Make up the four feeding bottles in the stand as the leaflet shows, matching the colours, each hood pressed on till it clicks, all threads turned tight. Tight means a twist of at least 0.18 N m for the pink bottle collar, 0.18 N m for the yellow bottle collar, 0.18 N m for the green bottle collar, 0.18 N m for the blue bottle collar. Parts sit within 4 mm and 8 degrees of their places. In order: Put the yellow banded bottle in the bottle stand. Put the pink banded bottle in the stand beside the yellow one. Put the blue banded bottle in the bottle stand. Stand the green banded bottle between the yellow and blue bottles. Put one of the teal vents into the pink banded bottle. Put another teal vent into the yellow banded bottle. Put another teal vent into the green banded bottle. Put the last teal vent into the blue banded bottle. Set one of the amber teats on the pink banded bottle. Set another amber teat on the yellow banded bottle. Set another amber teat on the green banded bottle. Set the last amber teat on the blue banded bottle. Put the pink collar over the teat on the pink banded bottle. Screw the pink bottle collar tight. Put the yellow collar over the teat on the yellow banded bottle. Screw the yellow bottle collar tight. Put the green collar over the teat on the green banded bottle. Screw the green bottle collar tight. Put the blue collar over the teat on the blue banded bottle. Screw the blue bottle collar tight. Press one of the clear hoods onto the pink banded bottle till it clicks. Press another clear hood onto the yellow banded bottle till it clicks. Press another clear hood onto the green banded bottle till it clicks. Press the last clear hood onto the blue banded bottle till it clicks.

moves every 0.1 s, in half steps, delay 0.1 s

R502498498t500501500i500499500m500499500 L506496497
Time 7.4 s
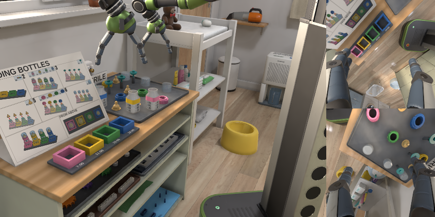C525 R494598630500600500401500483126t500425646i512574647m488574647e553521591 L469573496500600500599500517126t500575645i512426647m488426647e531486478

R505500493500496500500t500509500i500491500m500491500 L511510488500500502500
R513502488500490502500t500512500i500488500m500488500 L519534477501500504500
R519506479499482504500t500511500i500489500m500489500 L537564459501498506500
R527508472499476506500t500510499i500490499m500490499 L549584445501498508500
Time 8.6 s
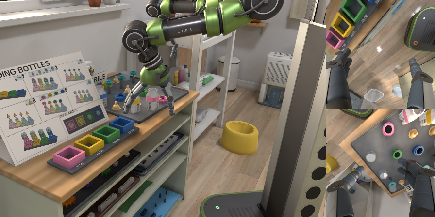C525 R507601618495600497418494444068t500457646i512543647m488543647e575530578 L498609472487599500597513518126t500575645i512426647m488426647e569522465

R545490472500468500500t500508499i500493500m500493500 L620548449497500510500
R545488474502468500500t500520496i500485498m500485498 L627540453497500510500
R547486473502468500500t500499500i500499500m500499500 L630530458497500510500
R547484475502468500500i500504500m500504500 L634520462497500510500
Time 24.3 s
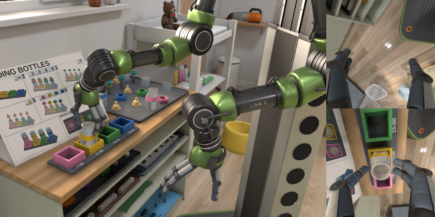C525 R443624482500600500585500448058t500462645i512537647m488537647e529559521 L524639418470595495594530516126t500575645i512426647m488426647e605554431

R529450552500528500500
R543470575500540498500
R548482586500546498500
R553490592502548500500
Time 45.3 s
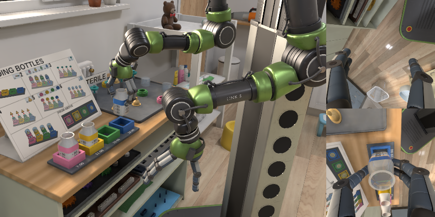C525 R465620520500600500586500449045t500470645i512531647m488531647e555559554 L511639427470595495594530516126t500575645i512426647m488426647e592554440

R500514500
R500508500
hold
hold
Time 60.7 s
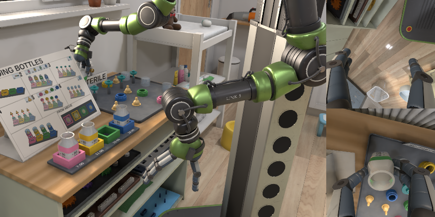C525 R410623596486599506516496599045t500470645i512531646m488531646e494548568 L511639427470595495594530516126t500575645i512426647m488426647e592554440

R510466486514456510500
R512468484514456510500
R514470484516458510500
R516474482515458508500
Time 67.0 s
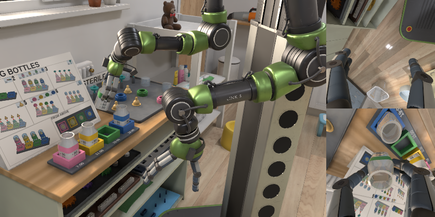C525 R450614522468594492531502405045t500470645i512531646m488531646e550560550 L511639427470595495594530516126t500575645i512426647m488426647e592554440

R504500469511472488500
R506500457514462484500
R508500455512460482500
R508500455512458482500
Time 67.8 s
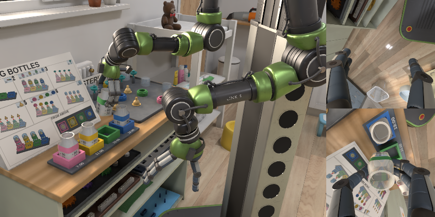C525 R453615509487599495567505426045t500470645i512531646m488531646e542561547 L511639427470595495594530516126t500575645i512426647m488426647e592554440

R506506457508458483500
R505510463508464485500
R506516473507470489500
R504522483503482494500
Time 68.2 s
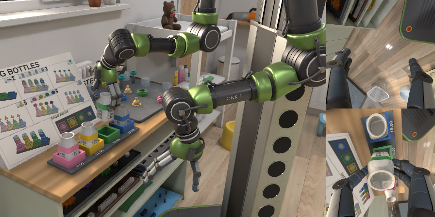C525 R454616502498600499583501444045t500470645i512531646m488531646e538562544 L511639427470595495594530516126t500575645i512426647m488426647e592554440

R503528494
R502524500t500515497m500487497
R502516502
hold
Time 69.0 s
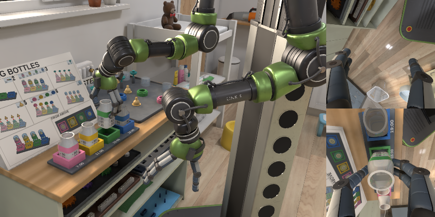C525 R454622500500600500586500449045t500469645i512531646m488531646e538562544 L511639427470595495594530516126t500575645i512426647m488426647e592554440

R498544500
R500550500
R502548502
R502540502500500500500
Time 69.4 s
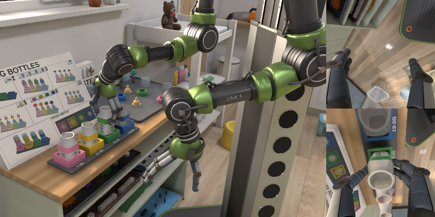C525 R454630500500600500586500449045t500469645i512531646m488531646e537562543 L511639427470595495594530516126t500575645i512426647m488426647e592554440

R502528502
R500518500
R500510500
hold
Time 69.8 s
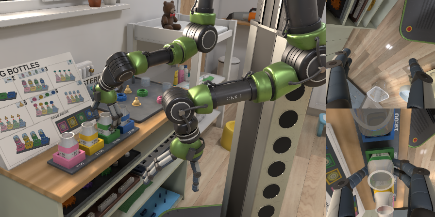C525 R454634500500600500586500449045t500469645i512531646m488531646e536562543 L511639427470595495594530516126t500575645i512426647m488426647e592554440

hold
hold
Rt500508499i500493499m500493499
Rt500501500i500499500m500499500
Rt500498500i500502500m500502500
Rt500497500i500503500m500503500
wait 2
R502486500t500496500i500503500m500503500
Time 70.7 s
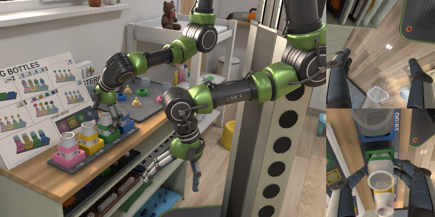C525 R454635500500600500586500449051t500466645i512534646m488534646e536562543 L511639427470595495594530516126t500575645i512426647m488426647e592554440

R502464500
R502440502m500503500
R502422502t500498500
R497422519t500503500i500498500m500498500
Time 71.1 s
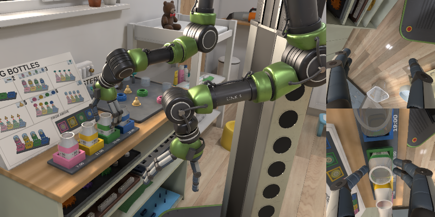C525 R454628500500600500586500449056t500463645i512536646m488536646e537562543 L511639427470595495594530516126t500575645i512426647m488426647e592554440

R486436546500502500500t500508499i500494500m500494500
R475458582500504500500t500503500i500498500m500498500
R468476607502504500500t500499500
R464488620502506500500
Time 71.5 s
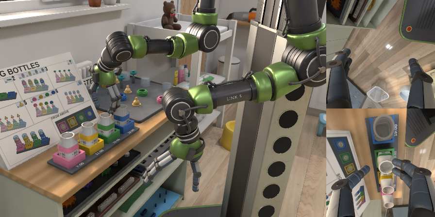C525 R451618509500600500585500447049t500468645i512533646m488533646e540562545 L511639427470595495594530516126t500575645i512426647m488426647e592554440

R463494624
R463498624500506500500
R463498626
R463498626502504502500
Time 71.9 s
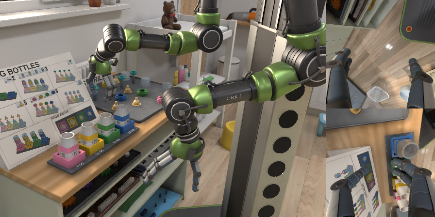C525 R444617531501600499583499445053t500465645i512534646m488534646e541562544 L511639427470595495594530516126t500575645i512426647m488426647e592554440

R463498626502504502500
R463498624502506502500
R463498624502506502500
R463498624502506502500
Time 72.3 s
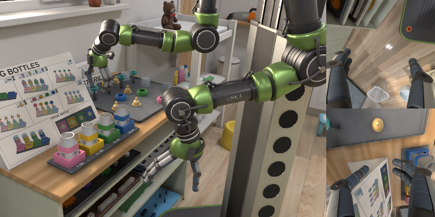C525 R438616552501600499582499443053t500464645i512534646m488534646e537562543 L511639427470595495594530516126t500575645i512426647m488426647e592554440

R463498626
R463498626500506502500
R463500626
R465506614502506500500
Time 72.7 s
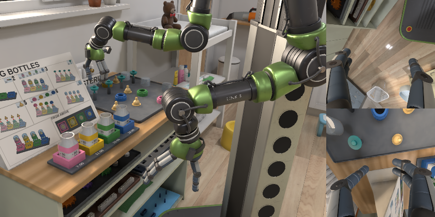C525 R431616574500600499580500440053t500464645i512534646m488534646e528561545 L511639427470595495594530516126t500575645i512426647m488426647e592554440

R471514595502504500500
R481522565
R491526536
R500524512
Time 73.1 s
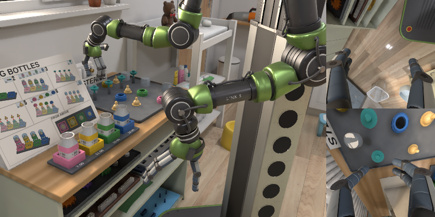C525 R426620590501600499579499438053t500464645i512534646m488534646e520560549 L511639427470595495594530516126t500575645i512426647m488426647e592554440

R502518502
hold
R502504498
hold
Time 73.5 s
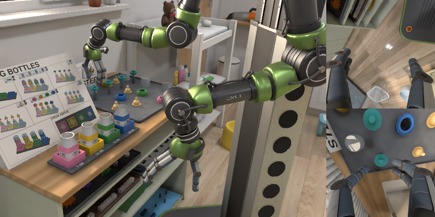C525 R426623591500600500579500438053t500464645i512534646m488534646e520560549 L511639427470595495594530516126t500575645i512426647m488426647e592554440

hold
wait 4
R504496499
hold
hold
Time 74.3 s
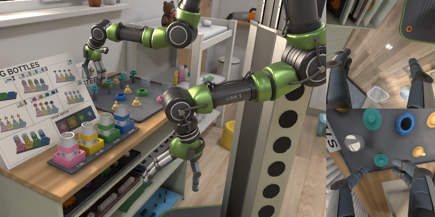C525 R426623591500600500579500438053t500464645i512534646m488534646e520560549 L511639427470595495594530516126t500575645i512426647m488426647e592554440

hold
R502518500
R502536500
R502550500
R502550500t500504500i500496500m500496500
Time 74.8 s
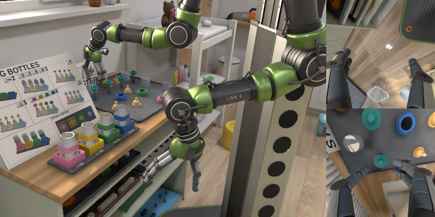C525 R426626591500600500579500438053t500464645i512534646m488534646e520560549 L511639427470595495594530516126t500575645i512426647m488426647e592554440

R502540500t500505500i500495500m500495500
R502526500
Rt500505500i500495500m500495500
Rt500504500i500495500m500495500
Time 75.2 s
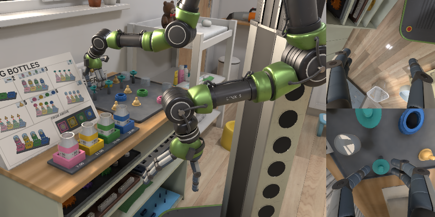C525 R426633591500600500579500438044t500469645i512530646m488530646e519560550 L511639427470595495594530516126t500575645i512426647m488426647e592554440

Rt500501500i500499500m500499500
Rt500503500i500498500m500498500
Ri500498500m500498500
hold
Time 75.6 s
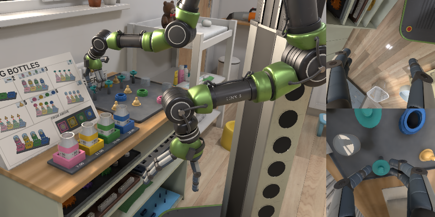C525 R426633591500600500579500438038t500472645i512527646m488527646e519560550 L511639427470595495594530516126t500575645i512426647m488426647e592554440

Rt500506498i500495499m500495499
R502496500t500509497i500493498m500493498
R502478500
R502458500t500508498i500493498m500493498
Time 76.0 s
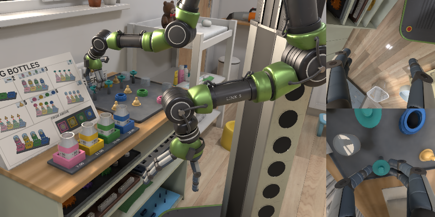C525 R426633591500600500579500438034t500475644i512525646m488525646e519560550 L511639427470595495594530516126t500575645i512426647m488426647e592554440

R502436500i500493499
R503426494m500493499
R503428465
R503440433
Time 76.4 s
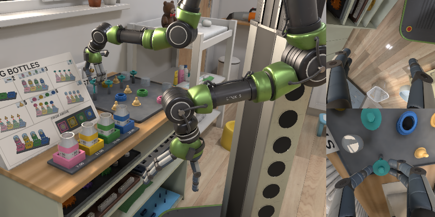C525 R426623590500600500579500438033t500475644i512524646m488525646e521560549 L511639427470595495594530516126t500575645i512426647m488426647e592554440

R504454400
R506466382t500506499i500495499m500494499
R507474372t500505499m500495499
R506480370i500496499m500496499
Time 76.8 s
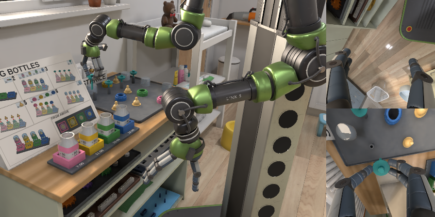C525 R427615573500600501579500438033t500475644i512524646m488524646e526561545 L511639427470595495594530516126t500575645i512426647m488426647e592554440

R506482370t500504499i500497499
R506482370t500503500m500497499
R508480368
R508480368
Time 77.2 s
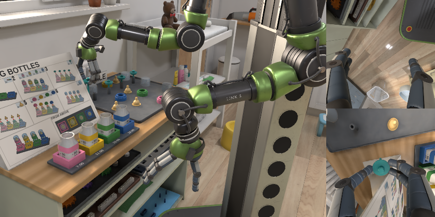C525 R427612551500600501579501438034t500474645i512525646m488525646e527561542 L511639427470595495594530516126t500575645i512426647m488426647e592554440

R506480368t500504499
R506480368
R504480368i500498499m500498499
R506480368
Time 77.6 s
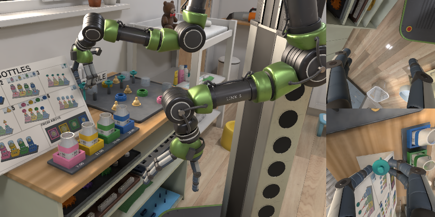C525 R428608528500600501579501438034t500474645i512524646m488524646e524561539 L511639427470595495594530516126t500575645i512426647m488426647e592554440

R506482370
R506480370t500505499i500496499m500496499
R506480370t500507498i500494499m500494499
R508480370t500508498i500493499m500493499
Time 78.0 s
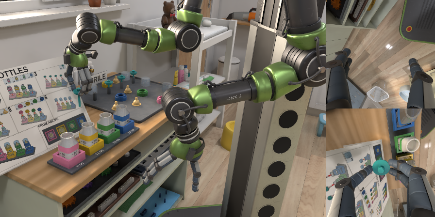C525 R429605505500600501579501438034t500474645i512525646m488525646e518559532 L511639427470595495594530516126t500575645i512426647m488426647e592554440

R506480370t500508498
R506480370
R506480370t500506499i500495499m500495499
R507484374t500505499i500496499m500496499
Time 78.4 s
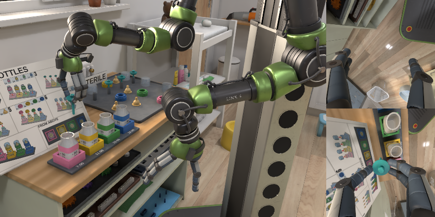C525 R430602482500600501579500438032t500475645i512524646m488524646e510555522 L511639427470595495594530516126t500575645i512426647m488426647e592554440

R507494390t500503499i500497499m500497499
R506506412498502500500t500502500i500498500m500498500
R505518447t500501500i500499500m500499500
R503526475t500502500i500498500
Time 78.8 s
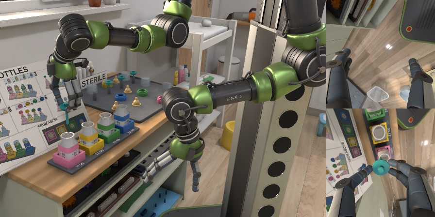C525 R431602463500600501578500438034t500474645i512525646m488525646e506551512 L511639427470595495594530516126t500575645i512426647m488426647e592554440

R501522496
R500514502i500498499
Rt500502500
Ri500499500m500499500
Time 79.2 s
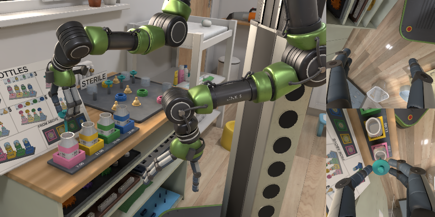C525 R431605461500600500578500438035t500473645i512525646m488525647e505551512 L511639427470595495594530516126t500575645i512426647m488426647e592554440

R502500502t500501500
hold
hold
hold
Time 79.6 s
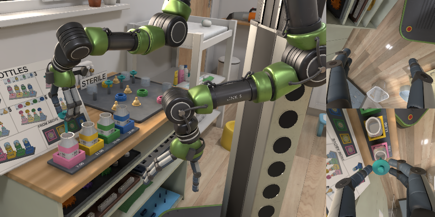C525 R431606461500600500578500438035t500473646i512525647m488525647e505551512 L511639427470595495594530516126t500575645i512426647m488426647e592554440

Ri500499500m500499500
R503500504t500501500
hold
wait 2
R501516504t500501500
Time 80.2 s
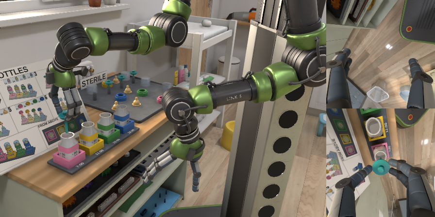C525 R431606462500600500578500438036t500473646i512525647m488525647e506551512 L511639427470595495594530516126t500575645i512426647m488426647e592554440

R501536506
R501558506
R503566504m500500499
R502562502i500500499
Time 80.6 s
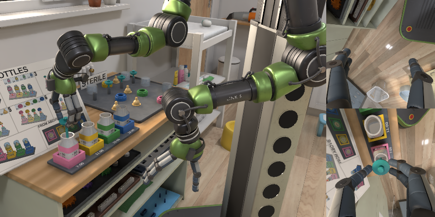C525 R431614462500600500578500438036t500473646i512525647m488525647e505551512 L511639427470595495594530516126t500575645i512426647m488426647e592554440

R502552502
R502536502
R502524502t500503499i500498500m500498500
R500512502t500505498i500496499m500496499
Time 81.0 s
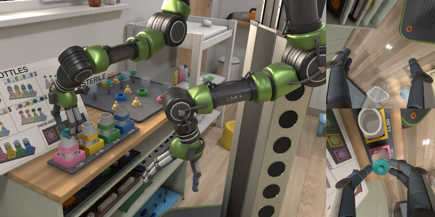C525 R431622462500600500578500438036t500473646i512526646m488526646e505550511 L511639427470595495594530516126t500575645i512426647m488426647e592554440

Rt500507498i500495499m500495499
Rt500504499m500496500
Rt500505499m500495499
Ri500495499
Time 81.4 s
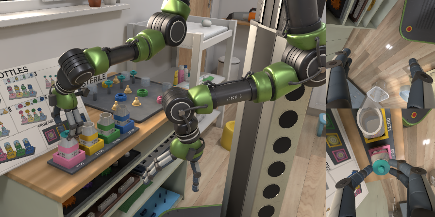C525 R431623462500600500578500438034t500474645i512525646m488525646e505550511 L511639427470595495594530516126t500575645i512426647m488426647e592554440

Rt500503499i500497499m500497499
Rt500501500i500499500m500499500
Rt500499500i500501500m500501500
Rt500498500i500503500m500503500
Rt500497500i500503500m500503500
hold
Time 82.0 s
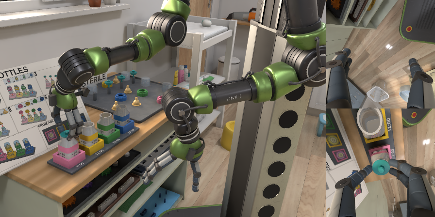C525 R431623462500600500578500438037t500473645i512527646m488527646e505550511 L511639427470595495594530516126t500575645i512426647m488426647e592554440

Rt500498500
Ri500501500m500501500
R502494502t500497500i500503500m500503500
R502476502
R503454506t500496500i500504500m500504500
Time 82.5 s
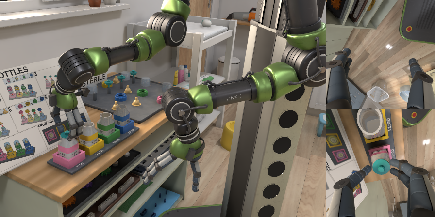C525 R431622462500600500578500438043t500470645i512529646m488529646e505550511 L511639427470595495594530516126t500575645i512426647m488426647e592554440

R503448534t500495500i500505500m500505500
R505454568500502500500m500504500
R508474602502504500500
R508486620502504500500
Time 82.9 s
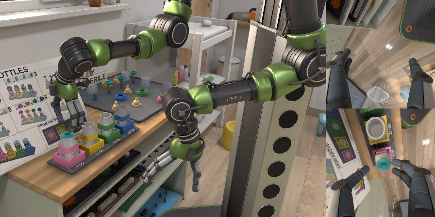C525 R431614469500600500578500437052t500465645i512534646m488534646e509554518 L511640427470595495594530516126t500575645i512426647m488426647e592554440

R508496630500506500500
R508500632500506500500
R508502630
R510502630502504500500
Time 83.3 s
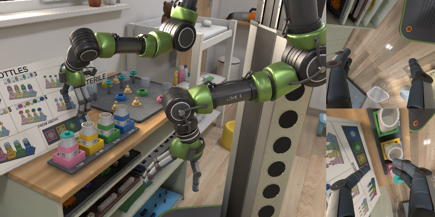C525 R432614491500600500576500435053t500464645i512535646m488534646e517559530 L511639427470595495594530516126t500575645i512426647m488426647e592554440

R510502630502504500500
R510502630502506500500
R510502630500506500500
R508500630500506502500
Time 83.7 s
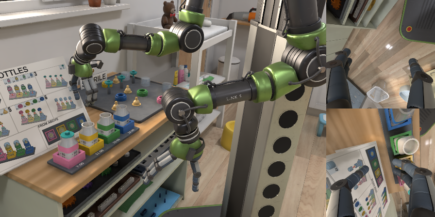C525 R433614514500600500574500433053t500464645i512535646m488534646e526561538 L511639427470595495594530516126t500575645i512426647m488426647e592554440

R508500630
R510500630502504502500
R510502630502506500500
R510502630502506500500
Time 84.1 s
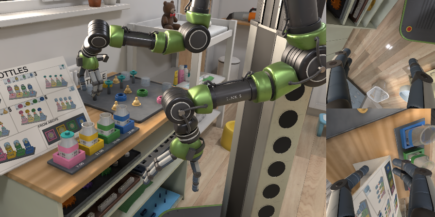C525 R435614536500600499572500431053t500464645i512535646m488534646e532562542 L511639427470595495594530516126t500575645i512426647m488426647e592554440

R508500628502506500500
R510502630
R510502628502506502500
R510502630
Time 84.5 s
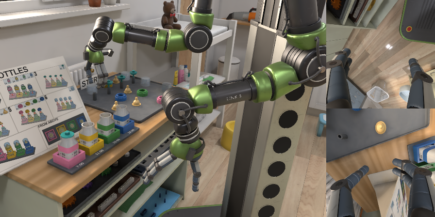C525 R436615559501600500570499428053t500464645i512535646m488534646e534562543 L511639427470595495594530516126t500575645i512426647m488426647e592554440

R508500630502506502500
R508500630502506500500
R508500628
R508500628500504500500
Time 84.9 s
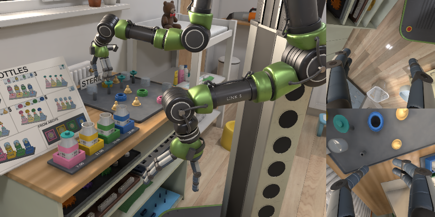C525 R437615579500600500568500426053t500464645i512535646m488534646e532562544 L511639427470595495594530516126t500575645i512426647m488426647e592554440

R508502628500504502500
R509506626502506502500
R509512610
R508520586502504500500
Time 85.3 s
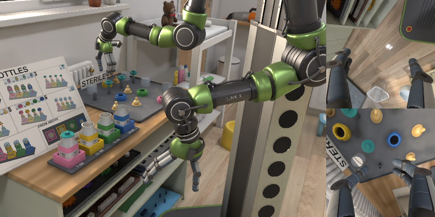C525 R438616604500600499565500424053t500464645i512535646m488534646e525561550 L511639427470595495594530516126t500575645i512426647m488426647e592554440

R505526550
R503528522
R503522504
R502514500
